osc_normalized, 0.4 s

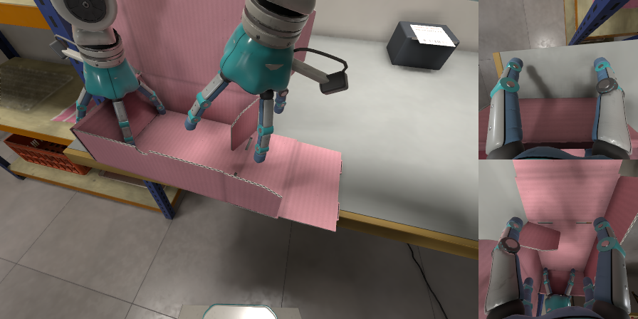R 408 8 879, 14 24 -96, -45 88 16, 126, tips 0 -73 123, 73 0 123, 0 73 123, -74 0 123. L 490 240 803, 7 19 -98, 89 43 15, 126, tips 0 73 123, 73 0 123, 0 -76 122, -74 0 123. Base. Head 1 51. Camera 150 1 1091, 63 2 -78, 2 -100 0

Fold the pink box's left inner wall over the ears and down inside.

[-0.023, -0.004, 0.096, -0.012, -0.003, 0.001, -1.00, 0.000, 0.000, 0.000, 0.000, 0.000, 0.000, 0.000, 0.000, 0.000, 0.010, 0.000, 0.004, 0.000, 0.000, 0.000, 0.000, 0.000, 0.000, -0.90, 0.000, 0.000, 0.000, 0.000, 0.000, 0.000, 0.000, 0.014, 0.000, 0.006, 0.000, 0.007, 0.000, 0.000, 0.000, 0.000, 0.000]
